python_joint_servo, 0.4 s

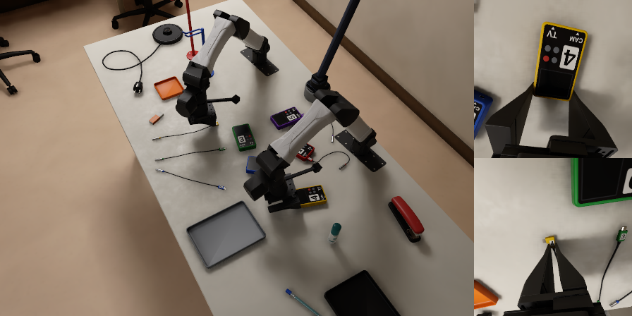R joints 24 43 69 69 90 41, 424 -103 18, -1 0 -100, 29 96 -1, 10. L joints 1 36 85 72 96 -23, 384 327 17, -22 10 -97, 42 91 0, 65. Camera 931 793 1178, -33 -49 -80, -82 58 -1
right.servo_j([0.426, 0.748, 1.207, 1.199, 1.570, 0.717])
right.gripper.move(0.010)
left.servo_j([0.020, 0.626, 1.486, 1.251, 1.669, -0.403])
left.gripper.move(0.065)

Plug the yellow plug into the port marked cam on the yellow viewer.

right.servo_j([0.460, 0.671, 1.312, 1.174, 1.572, 0.748])
right.gripper.move(0.000)
left.gripper.move(0.055)
